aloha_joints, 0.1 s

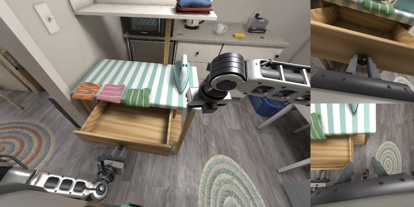R joints 82 37 -86 122 67 -90 73, 408 -102 1018, 30 0 -95, 18 -98 5, 54. L joints 15 49 -97 100 -60 -72 -55, 310 219 753, 91 -1 -41, -1 -100 0, 27. Torso joints 485. Base. Head 9 49. Camera 117 12 1355, 65 10 -75, 15 -99 0
[0.261, 0.851, -1.687, 1.752, -1.050, -1.259, -0.960, 0.25, 1.432, 0.654, -1.502, 2.132, 1.164, -1.579, 1.273, 0.49, 0.485, 0.000, 0.000, 0.000, 0.151, 0.850]

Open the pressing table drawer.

[0.250, 0.852, -1.691, 1.756, -1.055, -1.269, -0.966, 0.16, 1.433, 0.654, -1.501, 2.132, 1.164, -1.580, 1.273, 0.49, 0.485, 0.000, 0.000, 0.000, 0.151, 0.850]
